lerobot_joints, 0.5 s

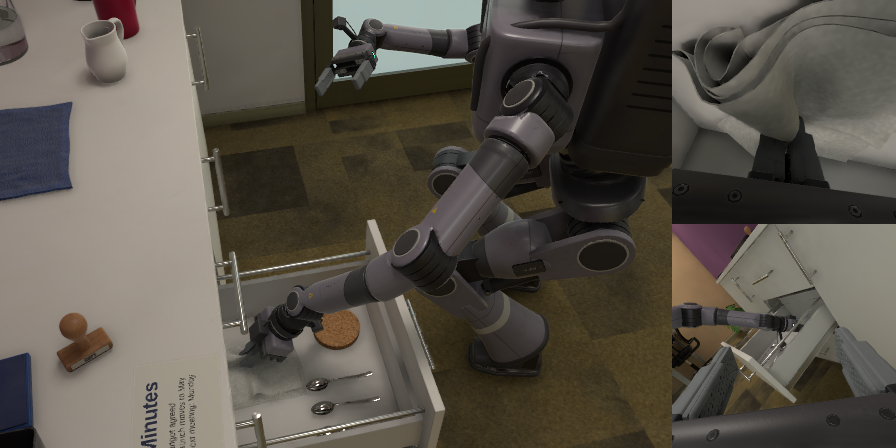R joints 15 26 -20 99 -74 59 -45, 445 -77 312, 19 98 -8, 88 -21 -44, 94. L joints 44 51 -89 59 25 -22 86, 514 491 21, 57 20 -80, -41 91 -7, 8. Torso joints 95. Camera 185 1160 1181, 15 -67 -73, -98 -21 0
{"right_j1.pos": 14.9, "right_j2.pos": 26.3, "right_j3.pos": -19.6, "right_j4.pos": 98.8, "right_j5.pos": -73.7, "right_j6.pos": 59.2, "right_j7.pos": -45.4, "right_grip.pos": 100, "left_j1.pos": 44.3, "left_j2.pos": 51.0, "left_j3.pos": -89.2, "left_j4.pos": 59.0, "left_j5.pos": 25.0, "left_j6.pos": -21.7, "left_j7.pos": 86.0, "left_grip.pos": 8, "t1.pos": 95.2}

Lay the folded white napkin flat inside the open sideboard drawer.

{"right_j1.pos": 15.0, "right_j2.pos": 26.3, "right_j3.pos": -19.6, "right_j4.pos": 98.8, "right_j5.pos": -73.7, "right_j6.pos": 59.2, "right_j7.pos": -45.3, "right_grip.pos": 100, "left_j1.pos": 44.2, "left_j2.pos": 52.1, "left_j3.pos": -90.0, "left_j4.pos": 58.2, "left_j5.pos": 26.6, "left_j6.pos": -19.9, "left_j7.pos": 84.7, "left_grip.pos": 48, "t1.pos": 94.9}
